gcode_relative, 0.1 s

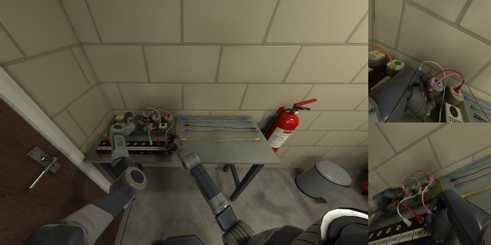R 592 65 64, 39 81 -44, 90 -43 1, 1, tips 18 34 106, 19 57 108, 6 44 65, -10 42 57, -22 41 52. L 764 175 88, 37 -79 -49, -91 -42 -2, 1, tips 17 -35 106, 19 -57 108, 7 -44 65, -10 -41 58, -22 -42 53. Base. Camera 118 -6 626, 75 -6 -66, -8 -100 0

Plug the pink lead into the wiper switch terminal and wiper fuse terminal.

T1 G91 G1 X3.0 Y-0.5 Z0.0 A0.0 B0.0 C0.0 S0.0
T2 G91 G1 X0.1 Y0.4 Z-0.9 A0.0 B0.0 C0.0 S0.0
